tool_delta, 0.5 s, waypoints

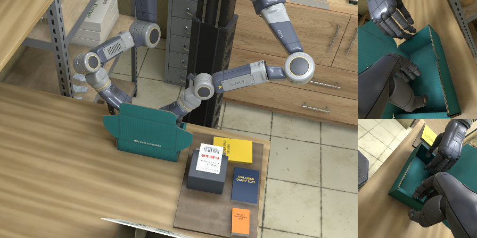R -135 1236 1128, -7 100 -5, 96 5 -26, 29, tips 15 27 124, 21 66 125, 4 75 131, -12 67 121, -28 69 109. L 32 1259 1085, 1 99 -10, 100 0 8, 44, tips 15 -17 124, 21 -77 126, 4 -76 125, -12 -78 122, -27 -79 109. Base. Camera 2174, 5 74 67, 100 -6 0

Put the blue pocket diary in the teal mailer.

R506485476496498535497t500500499i500501500m501492495r500500500l500499500 L471581450500502436501t500501500i500499500m500500500r500500500l500500500 B500500500
